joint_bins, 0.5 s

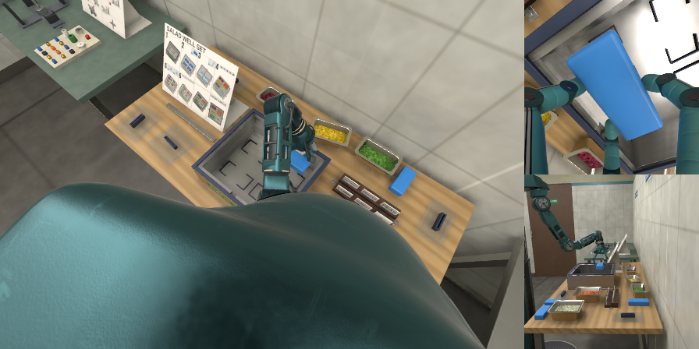R joints -27 23 88 -43 -110 -99, 483 123 171, 0 0 -100, -34 94 0, 67, tips 0 -40 151, 41 23 153, -33 19 151. Torso joints 808. Base. Camera 82 29 879, 35 20 -91, 49 -87 0

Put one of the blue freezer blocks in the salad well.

128 129 95 135 149 150 91 128 128 128 128 128 128 128 128 128 128 128 128 128
